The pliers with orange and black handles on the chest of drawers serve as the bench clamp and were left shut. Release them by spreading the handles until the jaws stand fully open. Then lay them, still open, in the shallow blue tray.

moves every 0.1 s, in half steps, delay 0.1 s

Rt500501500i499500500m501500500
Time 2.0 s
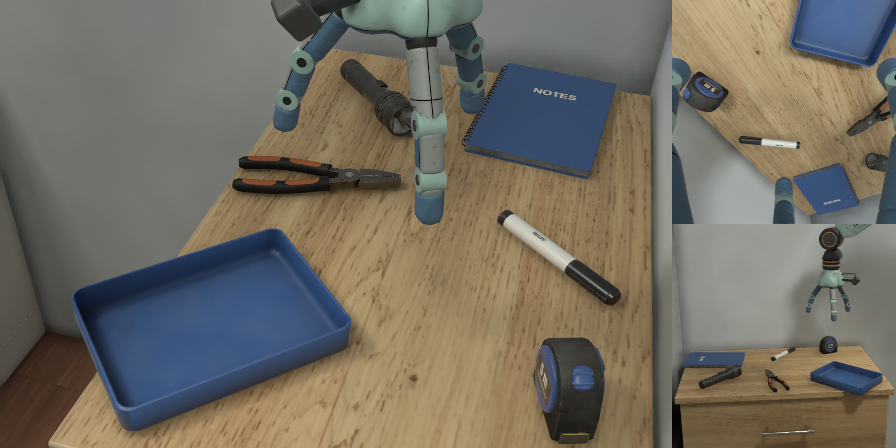C538 R510576374500600500480500598142t500418647i571541647m429541647e460473316

R497502507t500512500i490494500m510494500
R492504516
R486508529500498500500t500510499i491495499m509495499
R481514543500496500500t500507499i491495499m509495499
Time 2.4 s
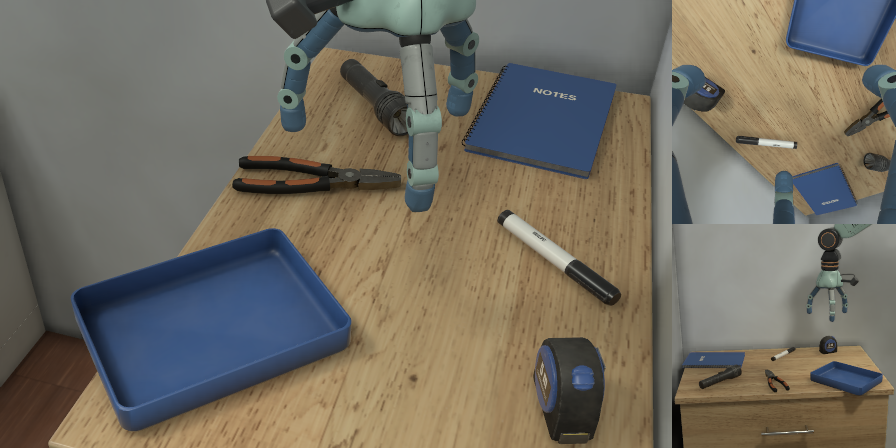C538 R509577376500600500480500598126t500429647i561535647m439535647e460474317

R475518555500494500500t500506500i490495500m510495500
R472520561500494500500t500505500i490494500m510494500
R470524565500492500500t500506500i489494500m511494500
R469526566500492500500t500507500i490494500m510494500
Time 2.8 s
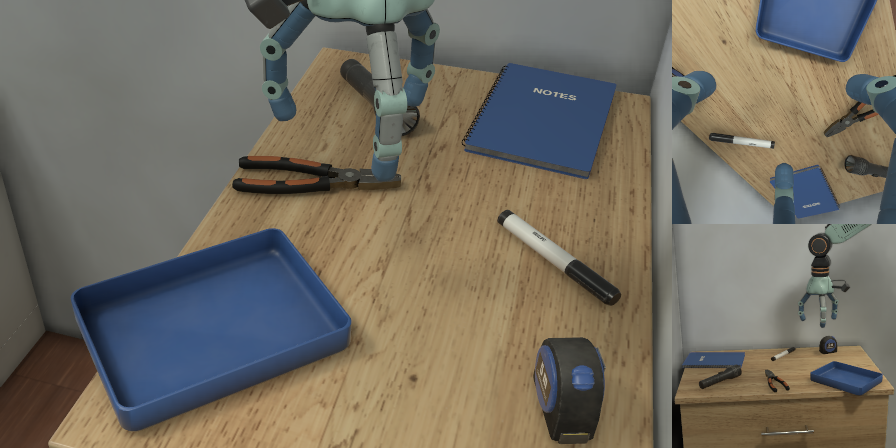C538 R504581389500600499475501597103t500437647i550529647m450529647e460478324

R470528565503492500500t500508500i490494500m510494500
R469530564503492500500t500509500i490494500m510494500
R469530564500492500500t500509500i490494500m510494500
R472532564500490500500t500509500i490494500m510494500
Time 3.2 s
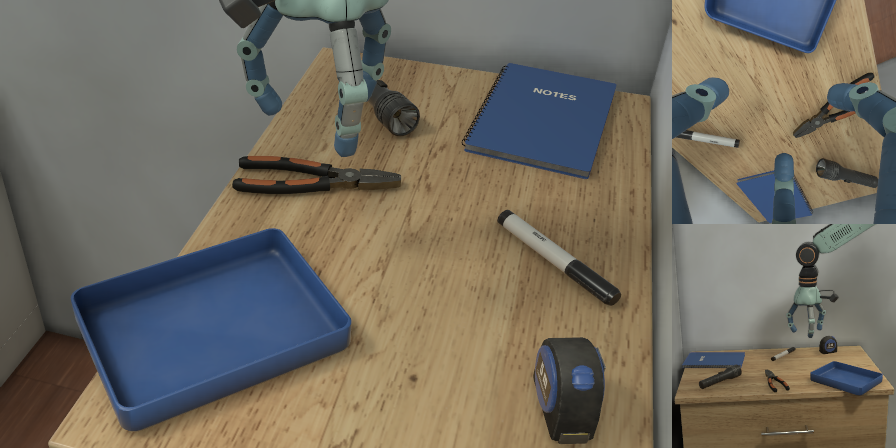C538 R497587403500600499469500595078t500447646i538522647m462522647e459485334

R472534561503490500500t500511500i490494500m510494500
R471536560503492500500t500512500i489494500m511494500
R473538559502492499500t500512500i489494500m511494500
R473542559500492500500t500512500i490494500m510494500
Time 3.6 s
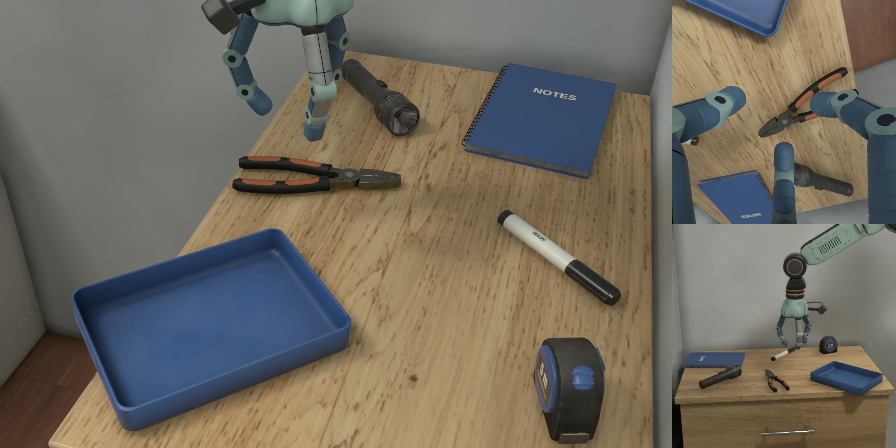C538 R491595417500600500463500593050t500461647i526515647m474515647e458494344

R475546555500492500500t500512500i495497500m505497500
R475550552502492499500t500512500i496498500m504498500
R479550547503494500500t500502499i495497498m505497498
R484548536503494500500t500509496i485491493m515491493
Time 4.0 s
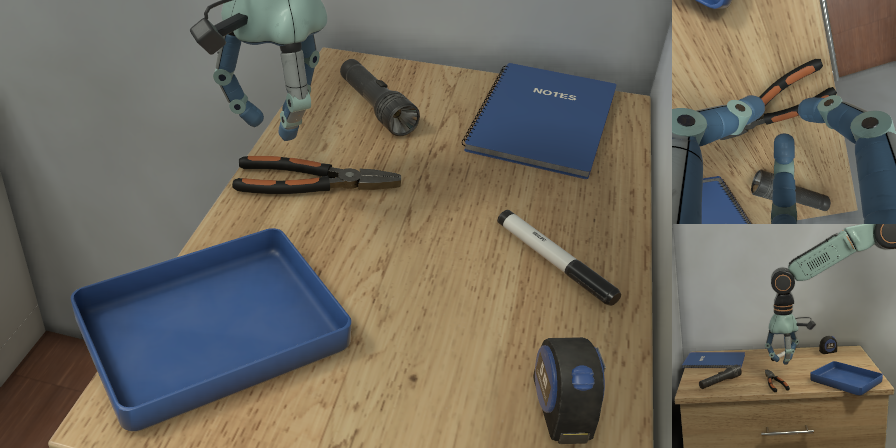C538 R485605429500600499457500590029t500476647i518511647m482511647e456506354

R490542524t500504499i496497498m504497498
R493532515500498500500t500511497i490494495m510494495
R496520508t500500503i508505504m492505504
Rt500500501i501501501m499501501
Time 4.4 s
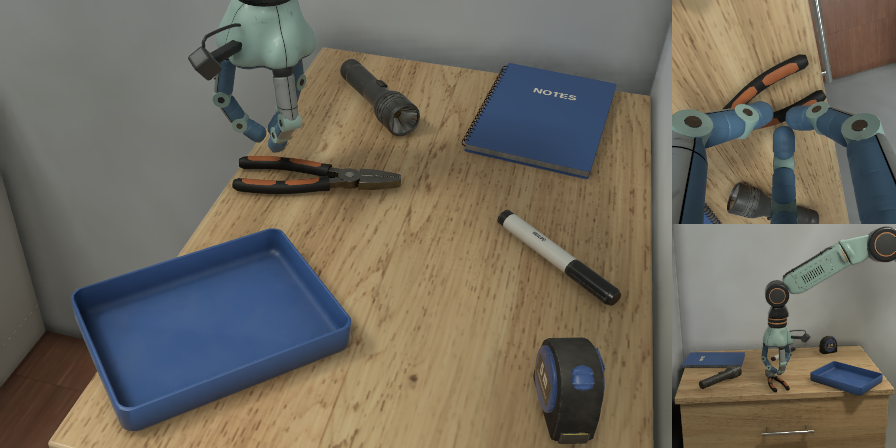C538 R483614434500600499455500589008t500483644i508505642m492505642e456515359

Rt500497502i509505504m491505504
Rm495503502
Ri502501502m498501502
R500504500t500504501i497498501m503498501
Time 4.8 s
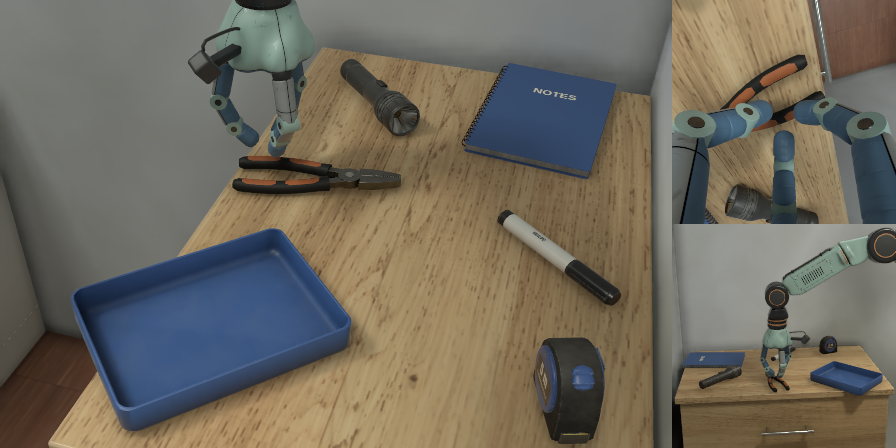C538 R483614434500600500455500589022t500481646i516509646m484509646e456516360

R502510499
R502518496502498499500t500505500i495497500m505497500
R500526497t500506500i495497500m505497500
R502526499t500506500i495497500m505497500
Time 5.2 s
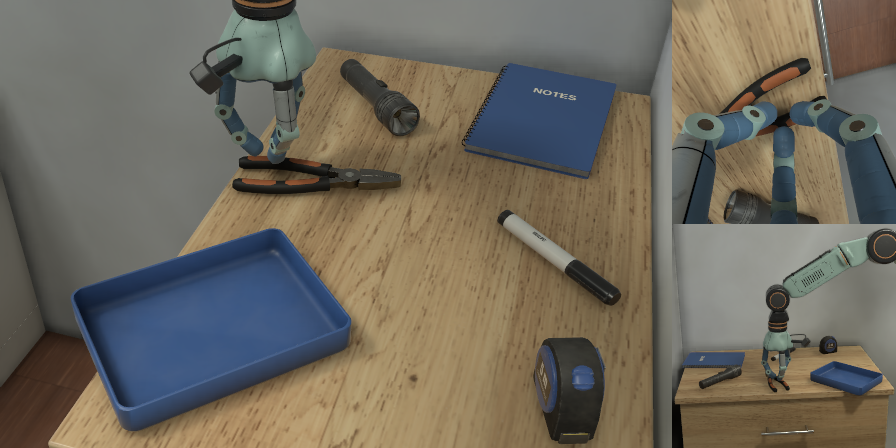C538 R483617433500600501454500589012t500486647i512507647m488507647e456516360

R502526499t500505500i495497500m505497500
R500522500t500506499i494497499m506497499
R500516500t500506499
R500510500t500505498i493496496m507496496
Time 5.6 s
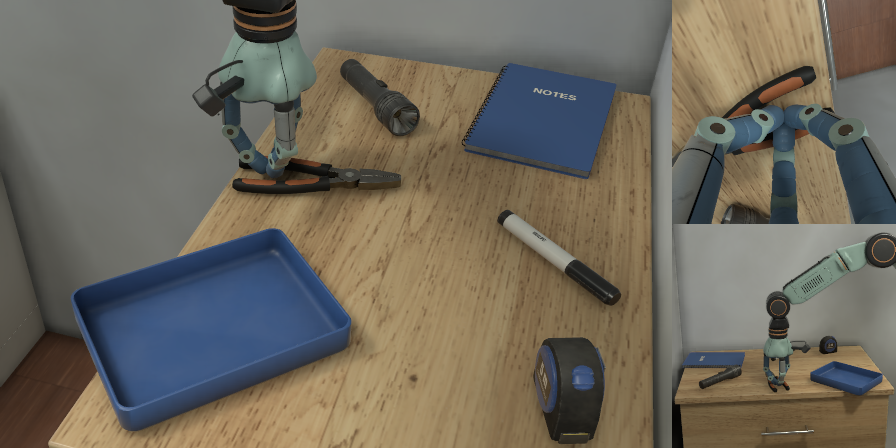C538 R483622433500600500454500589000t500492647i507504648m493504648e456519361

R500508500
Rt500504498
R500502500
Ri494497497m506497497
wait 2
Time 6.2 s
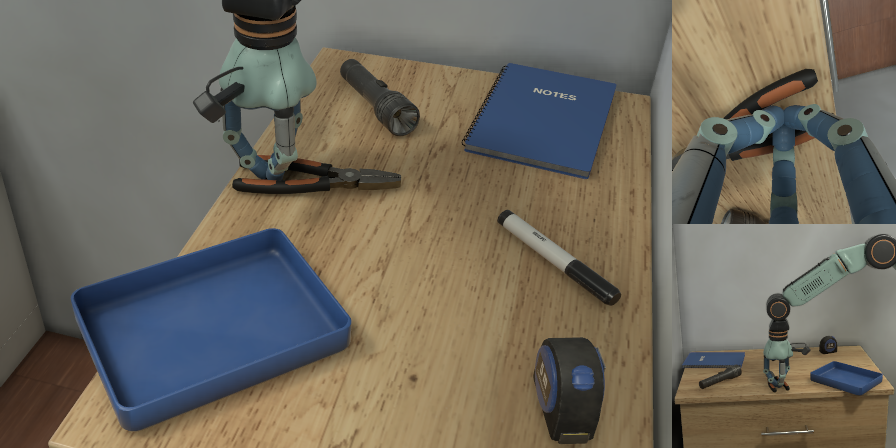C538 R483624433500600501454500589000t500492647i507503647m494503647e456520361

Rt500501499i497498498m503498498
Rt500490500i507504500m493504500
Rt500484500i517510500m482510500
Rt500481500i519512500m480512500
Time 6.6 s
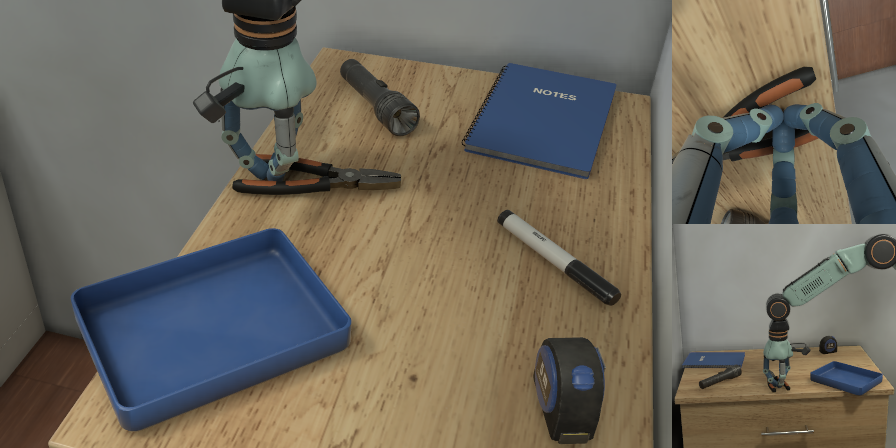C538 R483624433500600501454500589006t500488647i509505647m491505646e456520361

Rt500485500m481511500
Rm485509499
hold
Rt500498500m495503500
